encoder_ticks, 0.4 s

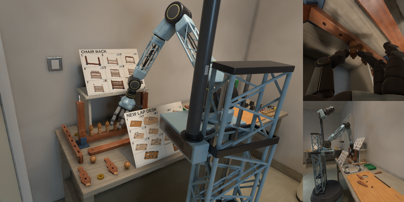R joints -3 42 28 122 -56 12 -61, 580 302 851, 14 22 -97, -74 67 5, 22, tips 0 -24 175, 30 95 176, 0 21 177, -30 94 176. Torso joints 533. Base. Camera -628 640 1469, 85 -38 -35, -39 -92 6
2009,2527,2363,3436,1415,2181,1354,22,0,-24,175,30,95,176,0,21,177,-30,94,176,533,0,0,2048

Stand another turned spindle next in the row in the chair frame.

2063,2502,2426,3446,1446,2221,1319,36,0,-31,175,30,111,168,0,29,177,-30,112,167,533,0,0,2048
